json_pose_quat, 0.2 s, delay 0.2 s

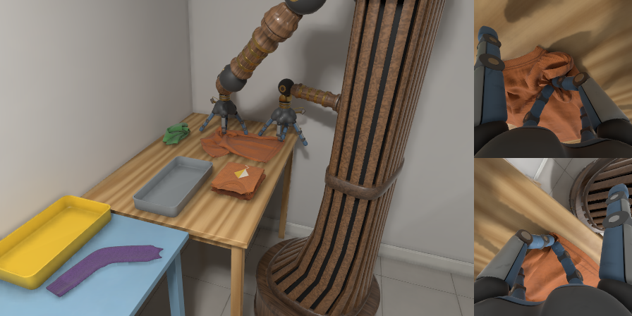R 405 -236 818, 0 0 -100, -20 98 0, 0, tips 0 -10 174, 129 0 171, 0 8 173, -125 0 173. L 682 -93 830, 0 0 -100, 57 -82 0, 1, tips 0 11 176, 129 0 171, 0 -9 174, -116 0 177. Base. Camera -452 1206 1580, 55 -69 -47, -77 -63 2
{"right": {"position": [0.405, -0.236, 0.818], "rotation": [0.000, -0.102, 0.995, 0.001], "gripper": 0.000, "thumb": [0.000, -0.010, 0.174], "index": [0.129, 0.000, 0.171], "middle": [0.000, 0.008, 0.173], "ring": [-0.125, 0.000, 0.173]}, "left": {"position": [0.682, -0.093, 0.830], "rotation": [0.002, -0.955, -0.297, 0.000], "gripper": 0.001, "thumb": [0.000, 0.011, 0.176], "index": [0.129, 0.000, 0.171], "middle": [0.000, -0.009, 0.174], "ring": [-0.116, 0.000, 0.177]}, "base": [0.000, 0.000, 0.000]}

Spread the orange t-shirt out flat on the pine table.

{"right": {"position": [0.404, -0.234, 0.816], "thumb": [0.000, 0.005, 0.163], "index": [0.130, 0.000, 0.170], "middle": [0.000, -0.016, 0.155]}, "left": {"position": [0.680, -0.090, 0.830], "gripper": 0.000, "thumb": [0.000, 0.005, 0.172], "middle": [0.000, -0.003, 0.170], "ring": [-0.117, 0.000, 0.177]}}
